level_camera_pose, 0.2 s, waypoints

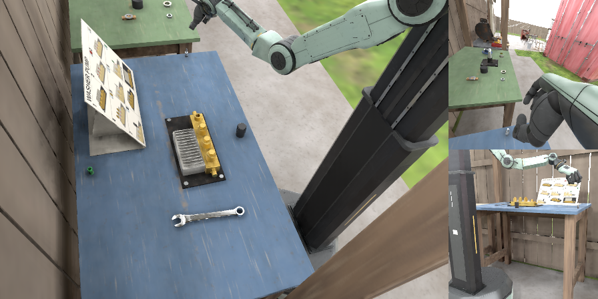R -42 783 1233, -39 91 14, 24 -5 97, 14, tips 22 33 129, 23 80 131, 8 52 90, -14 49 79. Base. Camera 1817, 9 80 60, 99 -11 0
R490696558461591514524495597014t500500500i500500500m500500500r500500500 B500500500

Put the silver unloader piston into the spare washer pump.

R490700558t500500501
